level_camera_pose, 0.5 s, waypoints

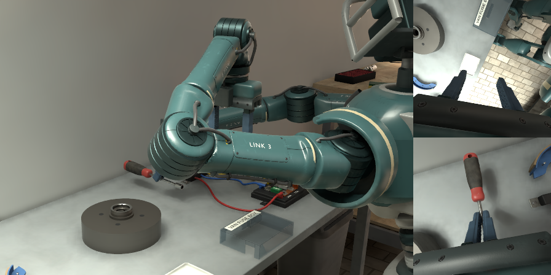R -122 586 1423, -43 82 37, 65 0 76, 6. L 54 342 1036, 0 100 0, 88 0 -48, 60. Base. Camera 652, 1 31 95, 100 -2 0
R470647606457582537565500576006 L514586509500600500588500452060 B500500500

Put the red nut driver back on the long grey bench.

R469658605456582537565500576000
